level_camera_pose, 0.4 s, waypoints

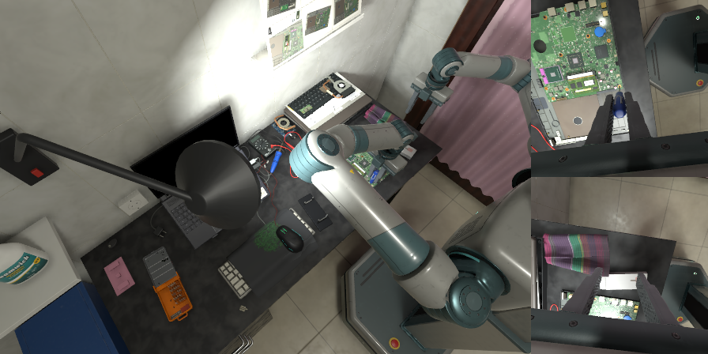R 545 984 785, 0 100 0, 64 0 -77, 60. L 348 1015 532, 0 100 -1, 59 -1 -81, 19. Base. Camera 1131, -5 88 47, 100 5 0
R636746446500600500564500423060 L587754383500600499559499419019 B500500500

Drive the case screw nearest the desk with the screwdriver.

L587754382500600499462499408000
